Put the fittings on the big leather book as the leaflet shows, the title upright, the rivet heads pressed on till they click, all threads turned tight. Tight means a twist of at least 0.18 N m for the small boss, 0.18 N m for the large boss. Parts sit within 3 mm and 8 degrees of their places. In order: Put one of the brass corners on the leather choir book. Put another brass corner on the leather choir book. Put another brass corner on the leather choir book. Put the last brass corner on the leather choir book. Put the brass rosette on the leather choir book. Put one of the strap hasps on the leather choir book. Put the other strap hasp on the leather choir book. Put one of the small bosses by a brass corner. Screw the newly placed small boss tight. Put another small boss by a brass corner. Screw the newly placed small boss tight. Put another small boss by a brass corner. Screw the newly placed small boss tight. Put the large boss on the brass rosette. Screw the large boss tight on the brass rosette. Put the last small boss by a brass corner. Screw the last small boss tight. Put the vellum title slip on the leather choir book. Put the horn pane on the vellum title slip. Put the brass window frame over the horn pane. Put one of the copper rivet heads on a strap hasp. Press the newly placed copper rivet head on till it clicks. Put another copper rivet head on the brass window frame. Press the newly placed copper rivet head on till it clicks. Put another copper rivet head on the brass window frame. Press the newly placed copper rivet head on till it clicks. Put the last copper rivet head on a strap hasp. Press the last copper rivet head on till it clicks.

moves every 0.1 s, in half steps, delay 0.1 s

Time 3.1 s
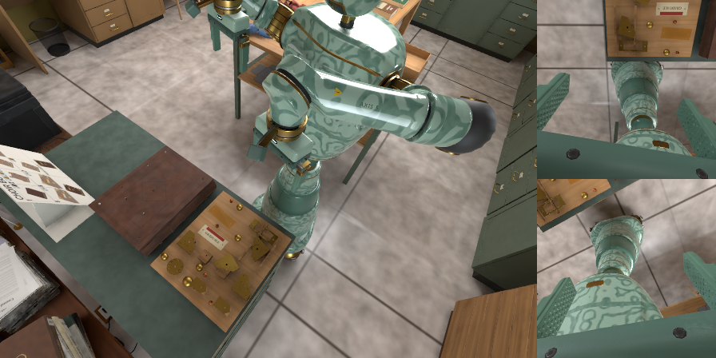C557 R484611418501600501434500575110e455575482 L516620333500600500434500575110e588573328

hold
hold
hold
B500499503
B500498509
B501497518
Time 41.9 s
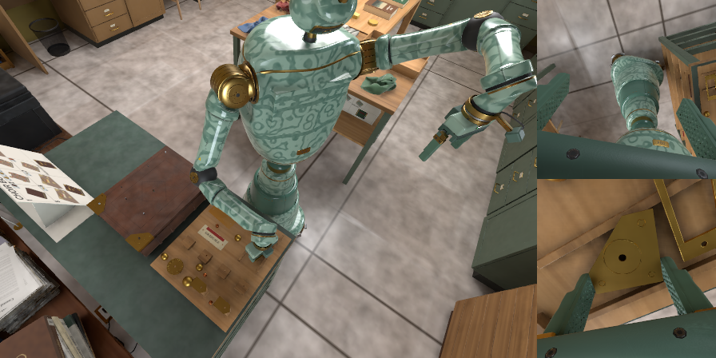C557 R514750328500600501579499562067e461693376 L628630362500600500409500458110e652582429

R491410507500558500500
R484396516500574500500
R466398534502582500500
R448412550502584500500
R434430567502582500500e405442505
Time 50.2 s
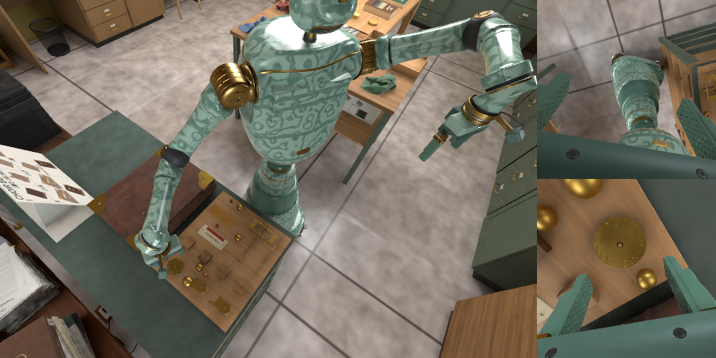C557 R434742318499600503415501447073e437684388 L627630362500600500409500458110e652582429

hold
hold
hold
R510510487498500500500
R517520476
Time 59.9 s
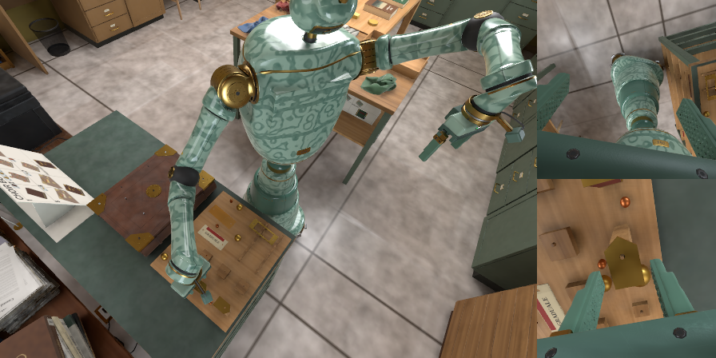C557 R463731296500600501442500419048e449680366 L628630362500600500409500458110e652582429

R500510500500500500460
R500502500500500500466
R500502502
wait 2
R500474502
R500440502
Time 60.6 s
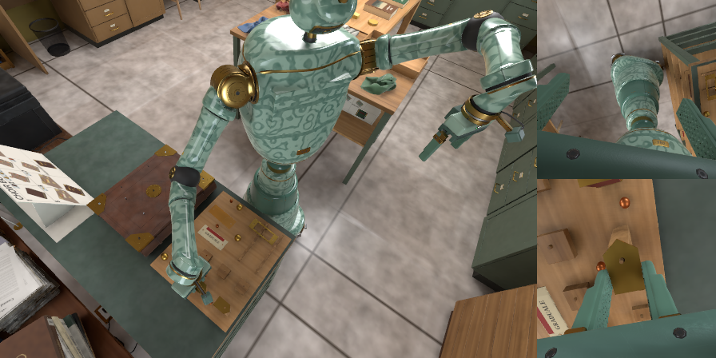C557 R462733296499600501442500419031e450680366 L628630362500600500409500458110e652582429

R500408500
R498392504
R477398522
R455416543e417438523
R432450565e409446552
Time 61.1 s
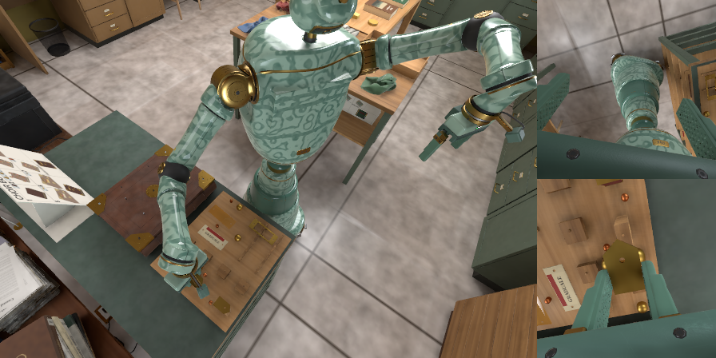C557 R461711297499600500442500419031e441672364 L628630362500600500409500458110e652582429

R418476579e423468576
R416490583e442490586
R416494583e458500586
R414494583e470506587
R412494584e470496587
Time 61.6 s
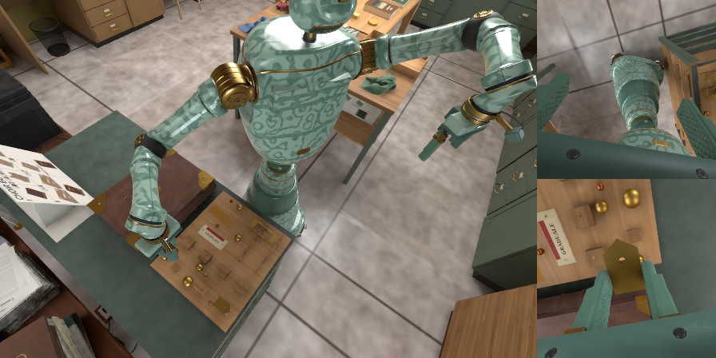C557 R442703314500600500442500419031e423666384 L627630362500600500409500458110e652582429

R412494584504500502500
R414494585e480490584
R414494585e488492583
R412494584e493488582
R412494582
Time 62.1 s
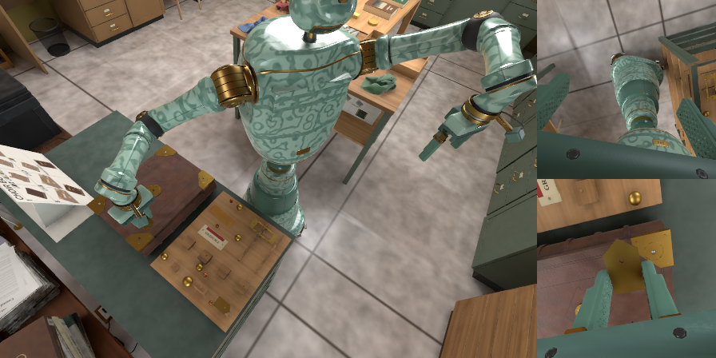C557 R419702337500600501442501419031e418666408 L627630362500600500409500458110e652582429

R412494582502502502500
R414494585
R414494585502500502500e515512546
R414494585e509502543
R412494584e506494539
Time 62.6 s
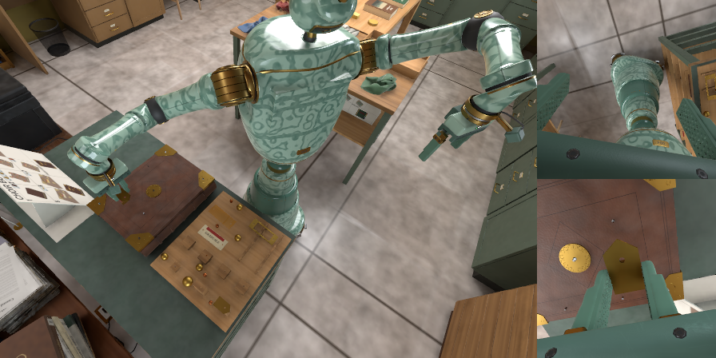C557 R394700361499600501441501419031e420666424 L627630362500600500409500458110e652582429

R412494584
R414502583502500504500
R430536568e516524502
R448574550e525542489
R468600533
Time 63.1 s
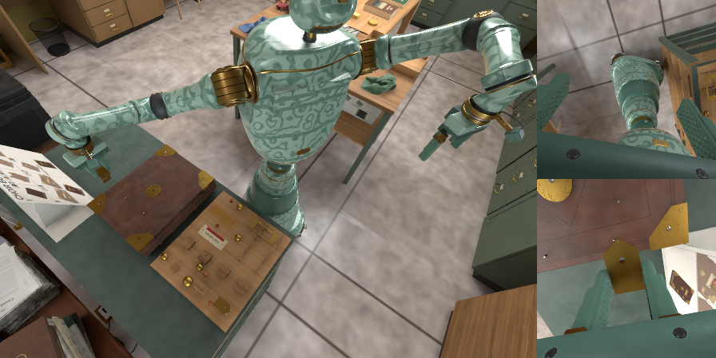C557 R372702382499600502441501419031e422668429 L627630362500600500409500458110e652582429

R484606516 L500500500
R495594505
R500570500
R500538500
hold
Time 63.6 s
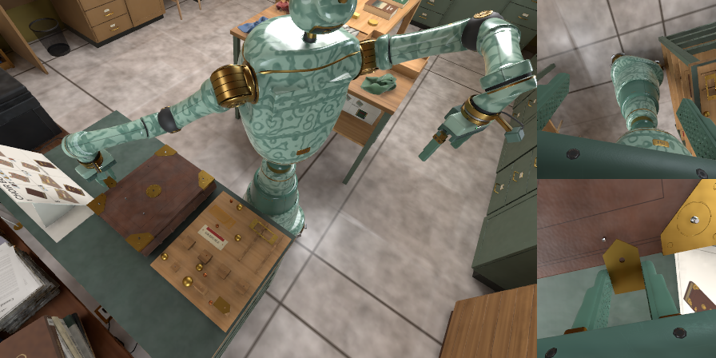C557 R367727386498600503441501419031e428678424 L627630362500600500409500458110e652582429

hold
hold
hold
R517500506
R531500510
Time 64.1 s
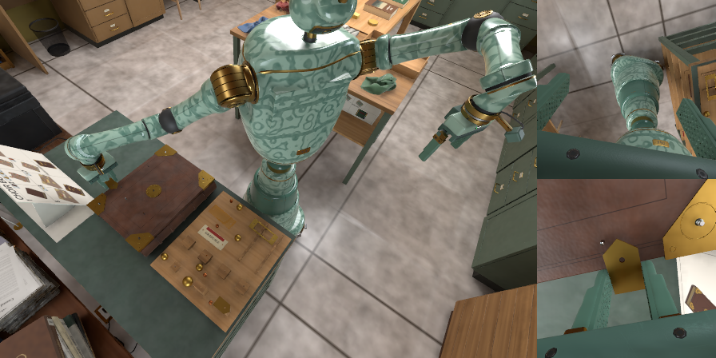C557 R368728386498600502441501419031e429679424 L627630362500600500409500458110e652582429

R527508507
R516516504500500500500
R508518501e512512497
R502512500
R500510502
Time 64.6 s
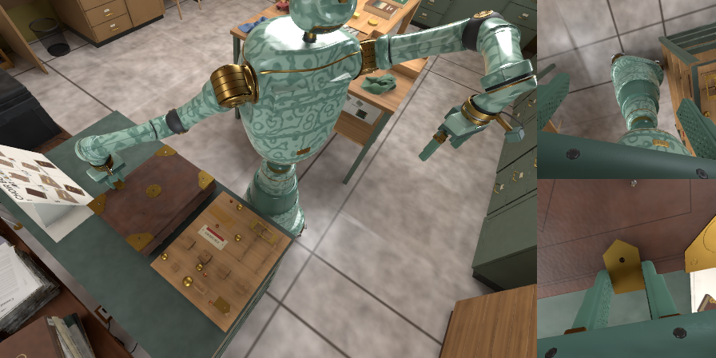C557 R373731388497600502441500419031e433682427 L627630362500600500409500458110e652582429

R500508502
hold
R500500500
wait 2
R500500500500500500510
R500500500500500500509
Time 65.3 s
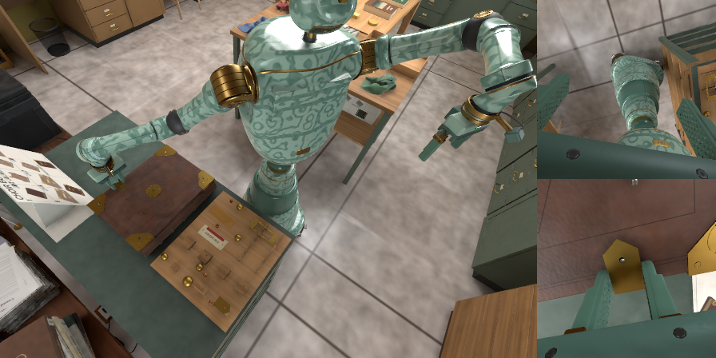C557 R373733388497600502441500419031e434683427 L627630362500600500409500458110e652582429

hold
hold
R507488495
R518468484
R538460466
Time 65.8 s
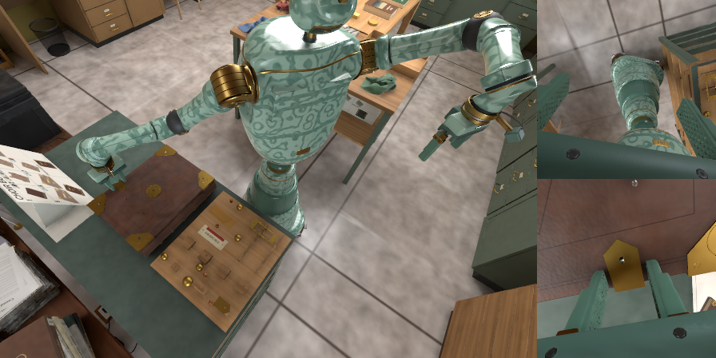C557 R373732387497600502441500419040e434683427 L627630362500600500409500458110e652582429

R561464443
R577476424500500498508e510514483
R584486417e509514475
R584494415498500498500e505510472
R584498417e501508470
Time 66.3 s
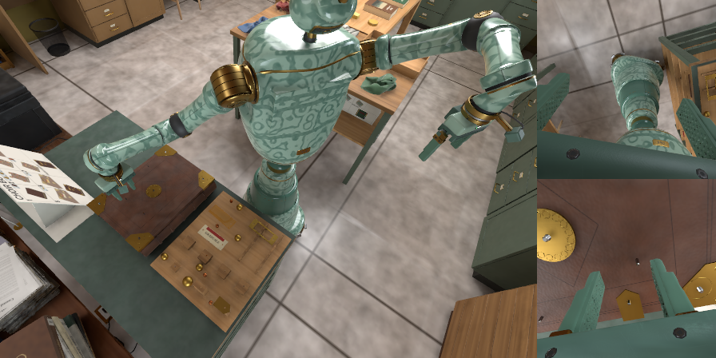C557 R389725372497600502441500419048e436685425 L628630362500600500409500458110e652582429

R586500417e500506464
R586498415e497504455
R586498415e496502449
R586500417e498502443
R586500417498500496500e501502438
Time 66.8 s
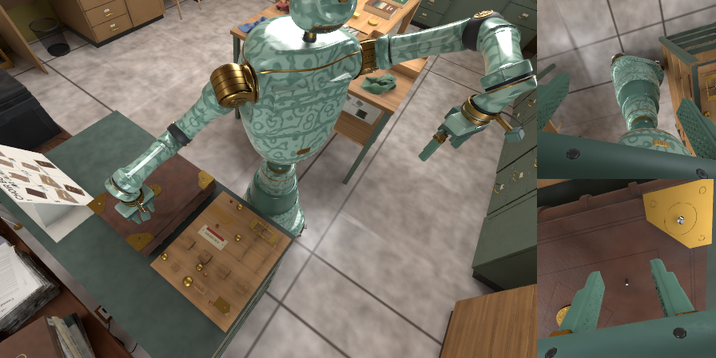C557 R412725349497600502441500419048e436686414 L628630362500600500409500458110e652582429

R584498417e504500432
R584498417e509500426
R586498417e515500421
R586498415e524498418
R584498415e534498417
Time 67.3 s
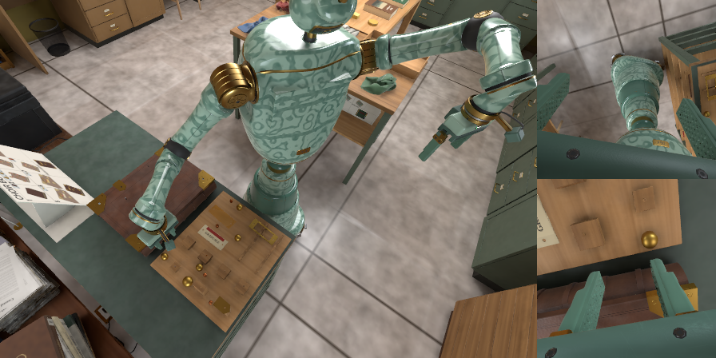C557 R435725327498600502441500419048e437687396 L627630362500600500409500458110e652582429

R584498417e542498416
R586498417e552498417
R586498417498500498500e560494418
R584498417e568488419
R584498417
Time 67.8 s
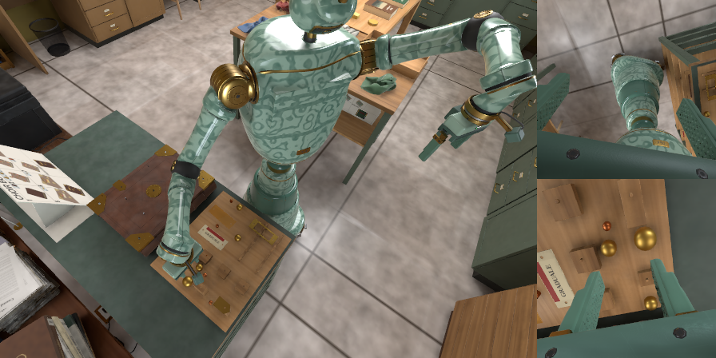C557 R458725305499600502441501419048e450685373 L627630362500600500409500458110e652582429

R584498417
R577498426
R561496441
R539496462
R516498484
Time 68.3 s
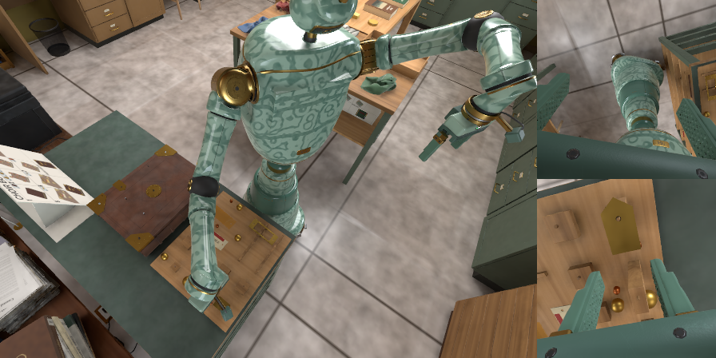C557 R478725285499600502442501419048e467678354 L628630362500600500409500458110e652582429

hold
hold
hold
R509512495
R515524490
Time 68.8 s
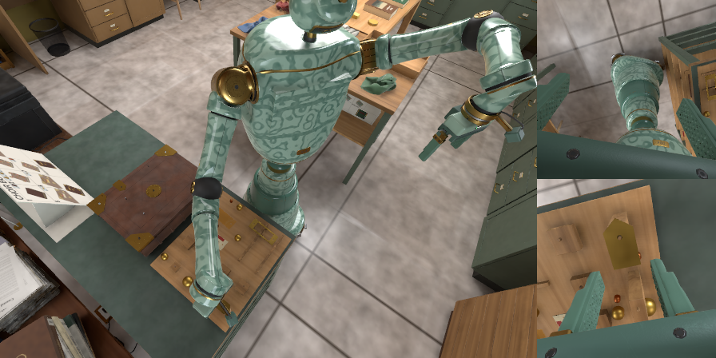C557 R480725283499600501442501419048e469677353 L627630362500600500409500458110e652582429

R513526491
R507524495
R502522498
R500518502498500500460
R500510502498500500460
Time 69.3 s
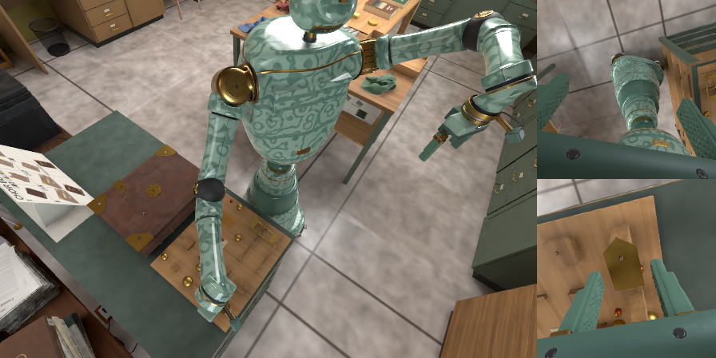C557 R483732281499600501442501419048e471676351 L628630362500600500409500458110e652582429

R500502500500500500465
hold
hold
hold
hold
R500472502
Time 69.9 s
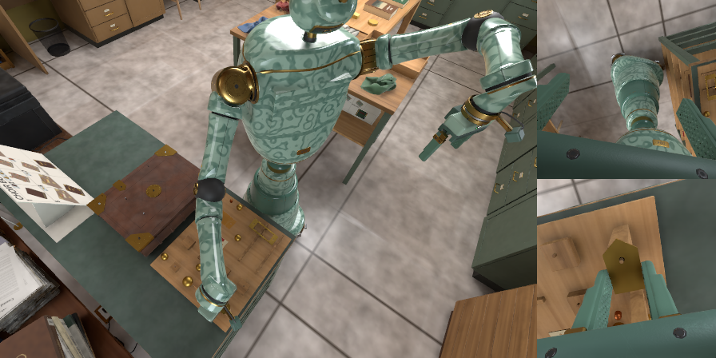C557 R483733281499600501442500419031e471676351 L628630362500600500409500458110e652582429

R500440502
R500410500
R497394506
R476402531e479502506
R455426559e420502527
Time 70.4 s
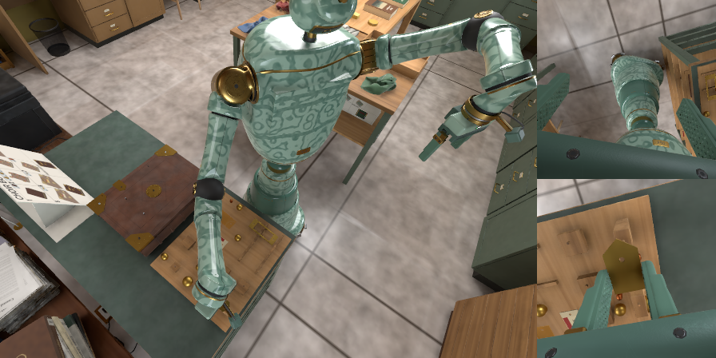C557 R483716281499600501442500419031e471675351 L628630362500600500409500458110e652582429

R436454579e362482546
R429474592e336456562
R428486600e346444575
R432490603e377452584
R434492601e409470590
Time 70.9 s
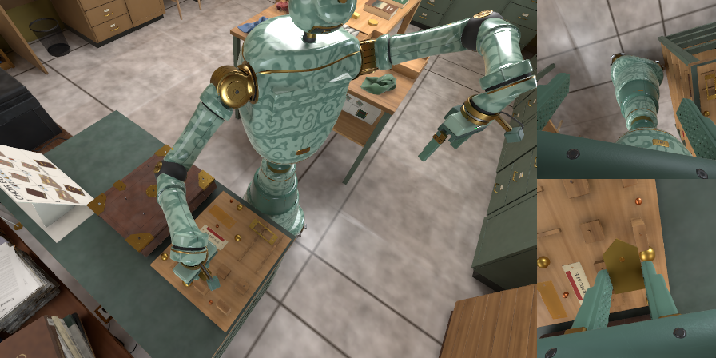C557 R467704302499600500441499419031e438669365 L627630362500600500409500458110e652582429

R432494599e431484595
R430496599e448496599
R428496598e464502603
R428496598504500502500e468494605
R430494599e475490608
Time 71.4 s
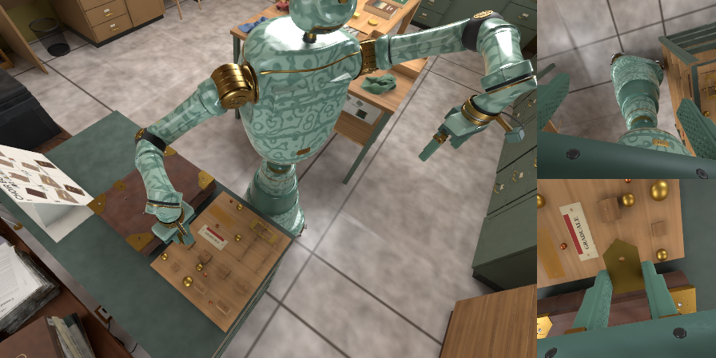C557 R448703328500600500441500419031e421667392 L627630362500600500409500458110e652582429

R430494597e483488609
R428494596
R428496598
R428496598e524508603
R428496598502500502500e533510594
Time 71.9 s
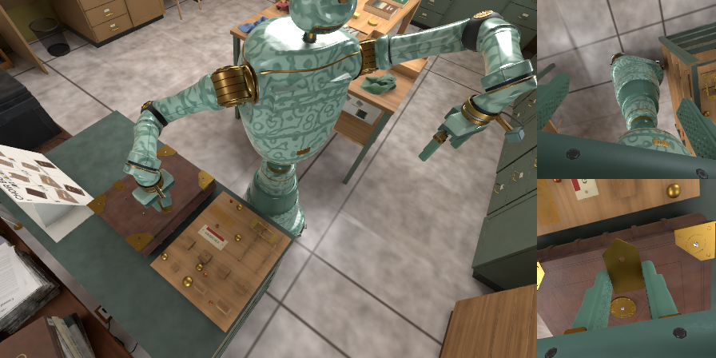C557 R429701354500600501441500419031e419667421 L627630362500600500409500458110e652583429

R428494598e538508587
R430496599e539502581
R430496601504500502500e536494575
R428496600
R428498598
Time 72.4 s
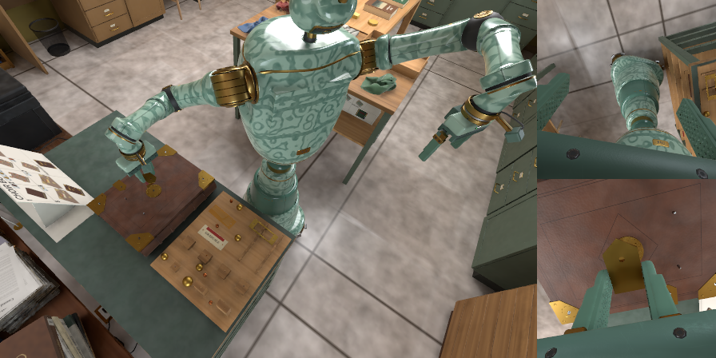C557 R410700380499600501441501419031e429669444 L627630362500600500409500458110e652583429

R428508596e540508541
R431520595e541520527
R435540589e543532513
R444562580e542540501
R461586558e542550485
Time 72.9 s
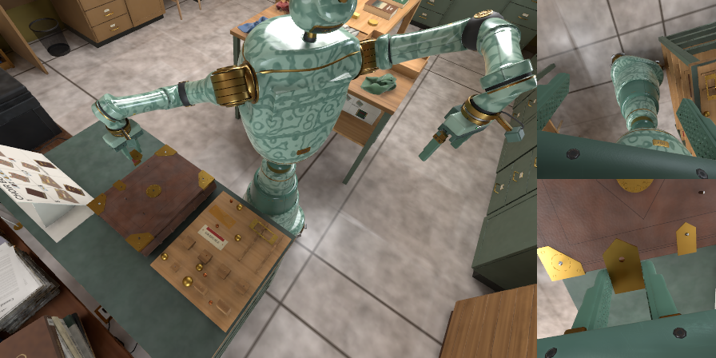C557 R394702403499600502441501419031e439673453 L628630362500600500409500458110e652582429

R476600533502500504500e544556471
R490592515e540552466
R497570506e532540469
R500538500e518524482
R500512500
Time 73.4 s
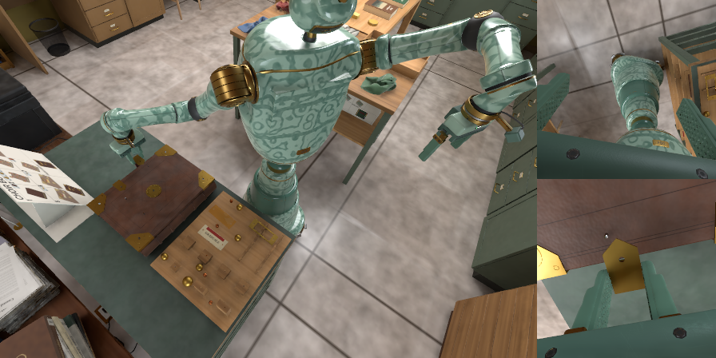C557 R386726413498600502441501419031e449685447 L627630362500600500409500458110e652582429

hold
R500500502
hold
R504500500
R518498502
R530500503
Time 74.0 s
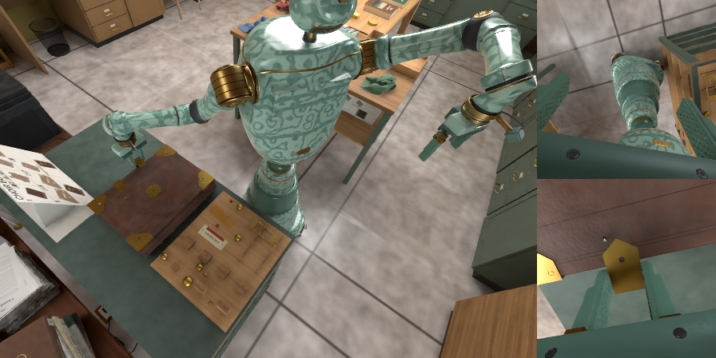C557 R386728414498600503441501419031e450686446 L627630362500600500409500458110e652582429

R526510503
R516518500
R506516499
R502512500
R500510500
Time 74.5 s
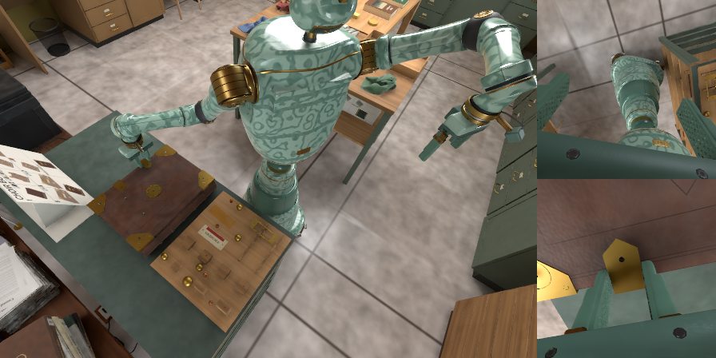C557 R392731414498600503441501419031e455688448 L628630362500600500409500458110e652582429

R500508500
R500504500
hold
hold
hold
R500500500500500500510
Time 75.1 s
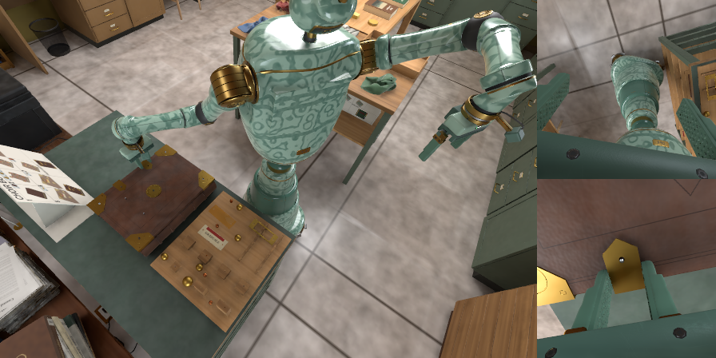C557 R392733414498600503441501419031e455688447 L627630362500600500409500458110e652582429

R500500500500500500509
hold
hold
R508488497500494500500e504502500
R525466491500486500500
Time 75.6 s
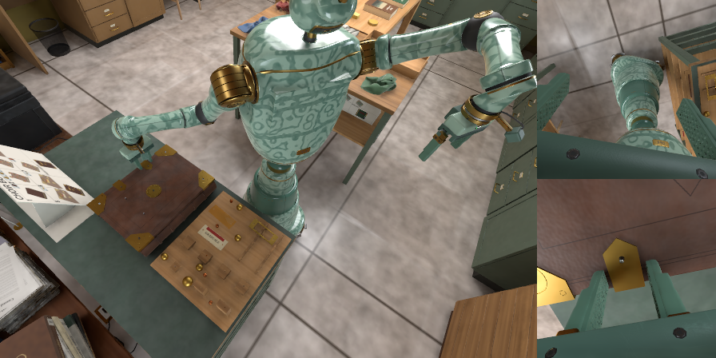C557 R392733414498600503441501419040e455688447 L628630362500600500409500458110e652582429

R553458480500476500500
R585466466500468498500
R606480456500462496500e540500523
R612490453500458496500e538498522
R614496451500458498500e529490528
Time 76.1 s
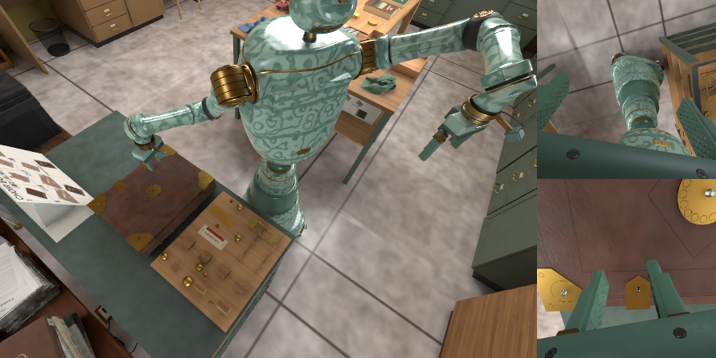C557 R408725407497600502462501408040e462687453 L628630362500600500409500458110e652582429

R616500451500458496500e526494521
R613502449500458496500e509492513
R608502440498456496500e494500499
R597502427498454496500e471510474
R585502411498456496500e429508452
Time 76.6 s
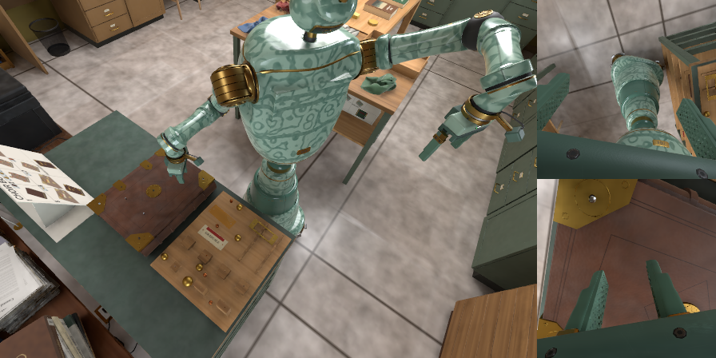C557 R438725393498600502500502400040e466686456 L628630362500600500409500458110e652582429

R583504407500460498500e401500434
R590504418500464498500e407500419
R602506437500466498500e435506418
R613512459498468496500e473516424
R617522481498468496500e491518443
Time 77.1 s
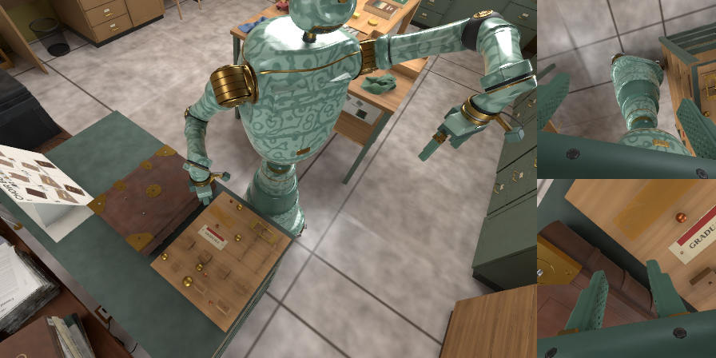C557 R462726371498600502536502407040e446688438 L627630362500600500409500458110e652582429

R612536505500468498500e514522469
R586548520500470498500e529516497
R554554524498474498500
R526544521498480498500
hold
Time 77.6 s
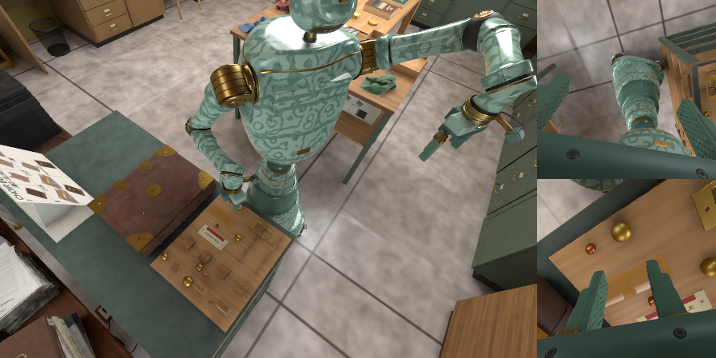C557 R487737373499600501560502420040e449692432 L628630362500600500409500458110e652582429

R500504502
hold
hold
R513518508
R523534513
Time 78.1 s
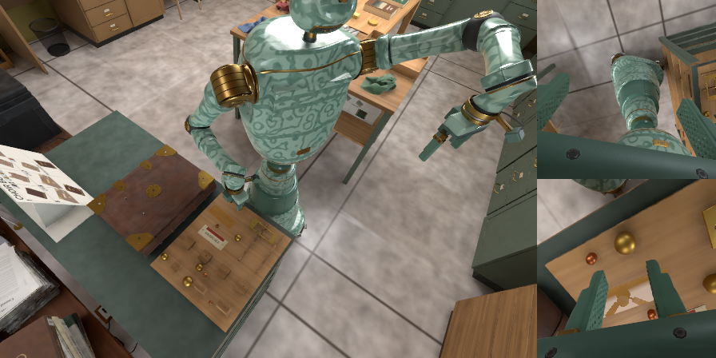C557 R488740374499600501563501422040e448691433 L628630362500600500409500458110e652582429

R519538512
R511536507
R505532505
R502526500500500498460
R500514500
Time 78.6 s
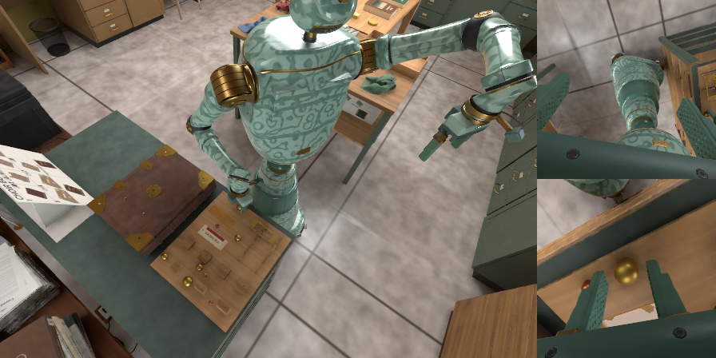C557 R492749376499600501563501422040e450692433 L628630362500600500409500458110e652582429

hold
hold
hold
hold
R498474500e507502507
R492446499e509502509
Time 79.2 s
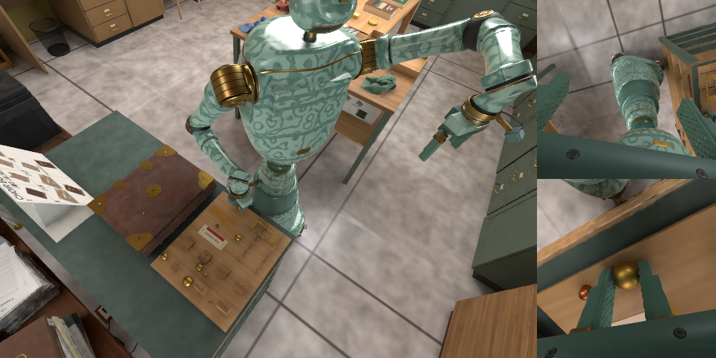C557 R492751376500600501563501423025e449691433 L628630362500600500409500458110e652582429

R473424491
R450416482
R424430477e461480489
R402454479e450468498
R390472495e451454525
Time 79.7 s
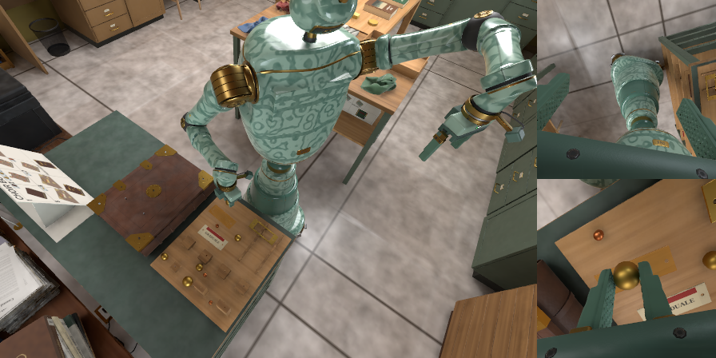C557 R479732372501600501563500422025e445689433 L628630362500600500409500458110e652582429

R389482517e468450553
R396488542500502502500e491448579
R406492562e511448592
R416494579e549460602
R429498590e595486602
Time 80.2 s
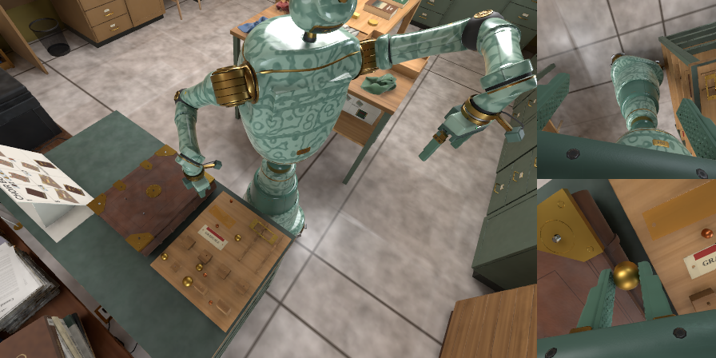C557 R451728381501600501562501422025e439676449 L627630362500600500409500458110e652582429

R450498603500500502500e637504590
R465500611e632488580
R461500608e593462565
R446498598e555454551
R426498584502498500500e520460533
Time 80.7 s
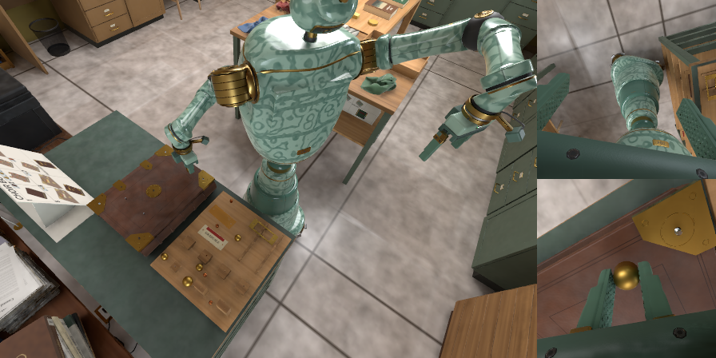C557 R438727409500600501562501422025e467670472 L628630362500600500409500458110e652582429

R411498572e507490509
R406498566e503514492
R410498562500500502500e502530482
R426498552e496528479
R445500538e490516485
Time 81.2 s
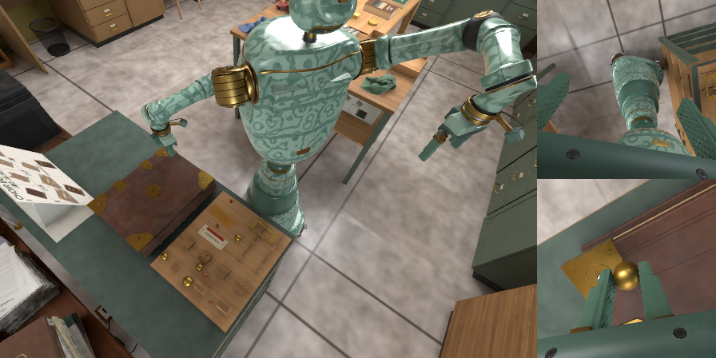C557 R416726426501600501563500422025e469668474 L627630362500600500409500458110e652582429

R470500519
R489500505
hold
hold
hold
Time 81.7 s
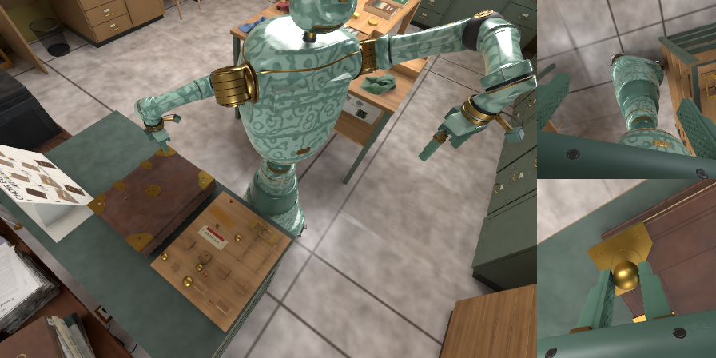C557 R409726431500600501563501422025e468670472 L628630362500600500409500458110e652582429

R500510500
R502518500
R502516498
R500512500
R500508500
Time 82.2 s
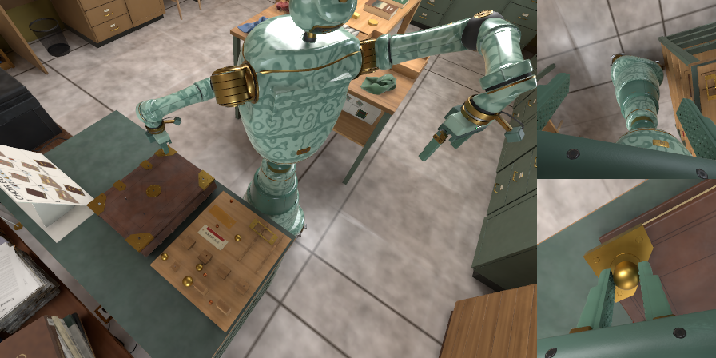C557 R409729431500600501563501423025e468672471 L628630362500600500409500458110e652582429

R500508500
hold
hold
R500502500500548500500e500506496
R500502500500596498500
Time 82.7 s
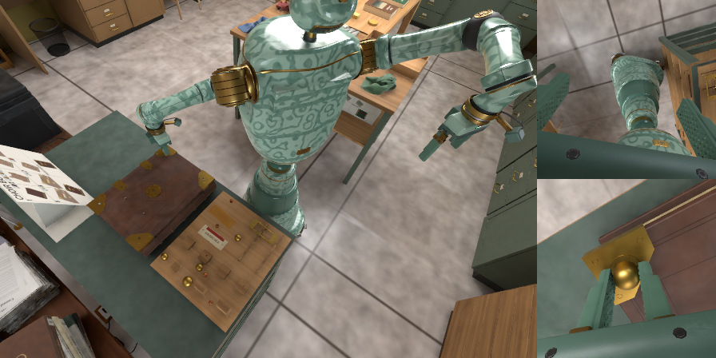C557 R409730431500600501560501420025e469673471 L628630362500600500409500458110e652582429

R500502500500616500500e503508494
R500502500500618500500
R500502500500618500500e505508495
R500502500500618500500
R500502500500618500500e503508494
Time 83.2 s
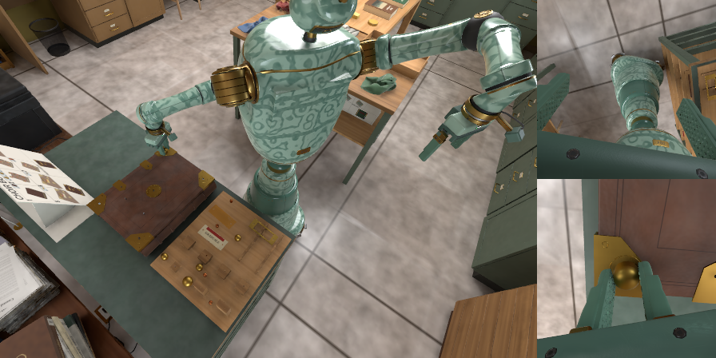C557 R409730431500600501459501409025e469674470 L628630362500600500409500458110e652582429

R500502500500618500500
R500502500500616500500e503508494
R500502500500616500500
R500502500500618500500e505508495
R500502502500618500500
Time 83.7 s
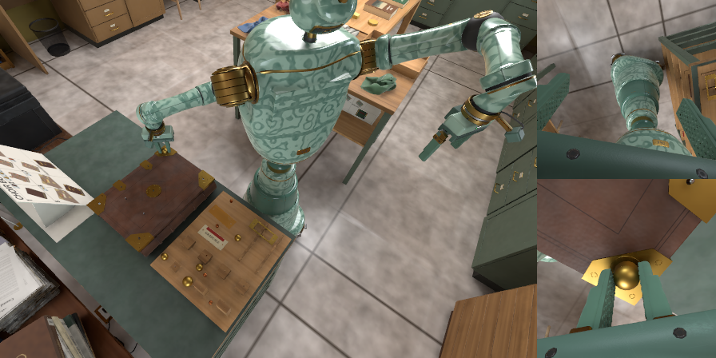C557 R409731431500600501400500493025e470675469 L628630362500600500409500458110e652582429

R500502502500618500500e505508495
R500502502500618500500
R500502502500618500500e505508495
R500502502500618500500
R500502502500618500500
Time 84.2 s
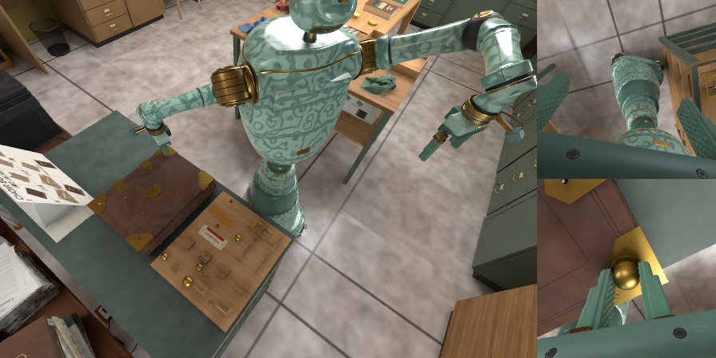C557 R409731431500600501448499586025e470677468 L628630362500600500409500458110e652582429

R500502502500616500500
R500502502500616500500
R500502502500618500500e504504496
R500502502500618500500
R500502502500618500500
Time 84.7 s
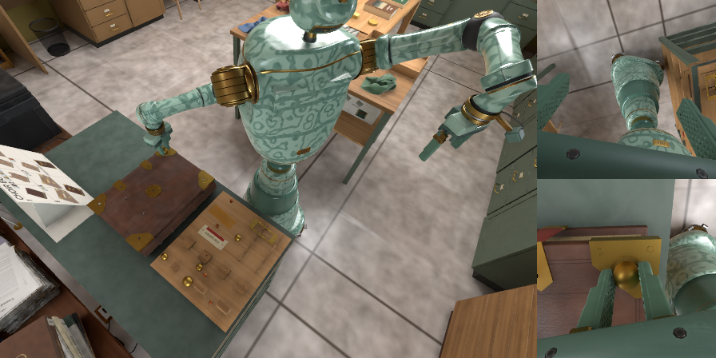C557 R409731431500600501552499586025e470676468 L628630362500600500409500458110e652582429

R500502502500614500500
R502502500500604500500
R500502500500566500500
hold
hold
